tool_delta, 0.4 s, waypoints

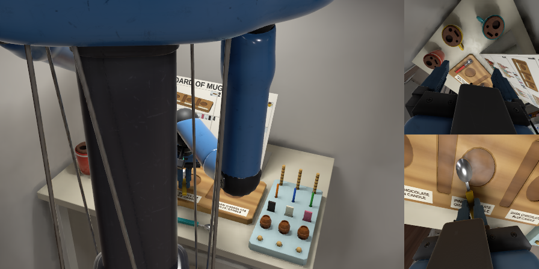R -36 786 1027, -1 100 0, 100 1 6, 13. L -236 565 1314, 0 100 0, 96 0 29, 94. Base. Camera 843, 1 51 86, 100 -3 0

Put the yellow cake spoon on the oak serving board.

R503567500500501534496 L500500500 B500500500
